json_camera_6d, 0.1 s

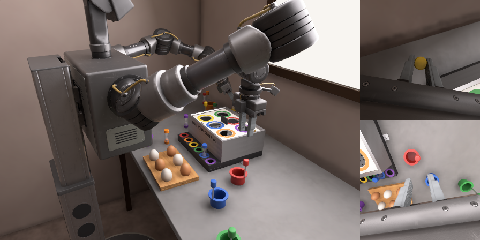R 222 34 882, 2 90 43, 43 39 -82, 33. L 294 -108 1422, 54 77 33, -8 44 -90, 23. Base. Camera 1459, -2 -90 -43
{"right": {"position": [0.222, 0.034, 0.882], "rotation": [0.903, -0.202, 0.379, 0.429, 0.385, -0.817], "gripper": 0.033}, "left": {"position": [0.294, -0.108, 1.422], "rotation": [0.835, -0.460, -0.301, -0.083, 0.436, -0.896], "gripper": 0.023}, "base": [0.000, 0.000, 0.000]}

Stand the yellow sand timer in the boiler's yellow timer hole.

{"right": {"position": [0.222, 0.034, 0.882], "rotation": [0.903, -0.203, 0.379, 0.429, 0.385, -0.817], "gripper": 0.033}, "left": {"position": [0.270, -0.135, 1.377], "rotation": [0.837, -0.457, -0.300, -0.084, 0.434, -0.897], "gripper": 0.021}, "base": [0.000, 0.000, 0.000]}
